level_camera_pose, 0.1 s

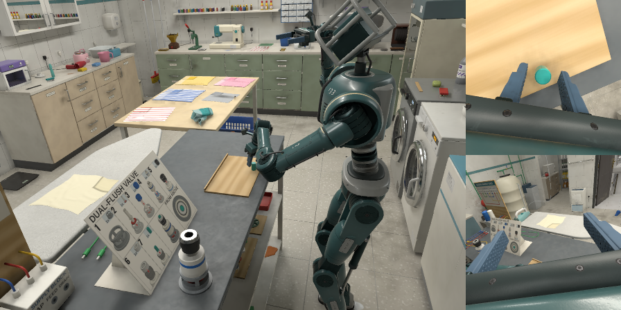R 214 245 1556, -95 7 -30, -30 -3 95, 110. L 55 765 1391, -20 95 26, 79 0 61, 45. Base. Camera 817, -3 46 89, 100 6 0
R553561639405507470470497595110 L514691598480595526579500561045 B500500500

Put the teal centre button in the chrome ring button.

L514691598480595526579500561005
